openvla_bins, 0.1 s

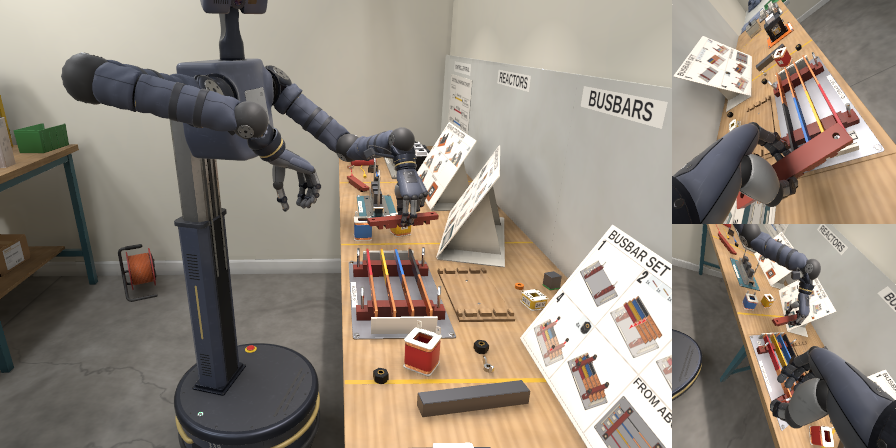R -95 -47 1089, 2 94 35, 76 -24 60, 25, tips 15 27 125, 21 67 125, 4 67 125, -13 67 121, -28 69 109. L 191 -16 1380, -3 89 46, -24 -46 86, 25, tips 15 -25 124, 23 -65 126, 7 -66 125, -10 -43 56, -22 -42 51. Base. Camera 1464, -1 -93 -36

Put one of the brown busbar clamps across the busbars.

128 128 128 128 128 128 67 128 128 128 128 128 128 128 128 128 128 128 128 128 128 128 118 137 111 128 140 132 28 128 128 128 128 128 128 128 128 128 128 128 128 128 128 128 128 128 128
